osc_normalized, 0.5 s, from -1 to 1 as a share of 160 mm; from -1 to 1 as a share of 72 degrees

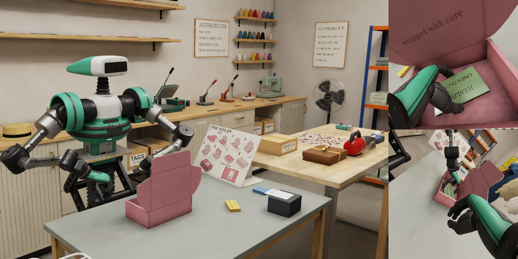R 412 -263 144, 3 14 -99, 19 97 14, 5, tips 14 36 124, 24 57 125, 6 56 125, -10 41 66, -21 39 59. L 449 -2 21, 5 -20 -98, -97 -23 0, 79, tips 15 -2 124, 23 -96 125, 6 -96 125, -10 -42 56, -22 -41 51. Base. Camera 1655 -1031 726, -68 70 -21, 72 70 1

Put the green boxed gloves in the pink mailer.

[0.000, 0.000, 0.000, 0.000, 0.000, 0.000, 0.90, 0.000, 0.000, 0.000, 0.000, 0.000, 0.000, 0.000, 0.000, 0.000, 0.000, 0.000, 0.000, 0.000, 0.000, 0.000, 0.003, 0.001, 0.021, 0.000, 0.000, 0.000, -0.81, -0.008, 0.134, 0.000, 0.001, -0.077, -0.006, 0.001, -0.077, 0.000, 0.000, 0.000, 0.000, 0.000, 0.000, 0.000, 0.000, 0.000, 0.000]
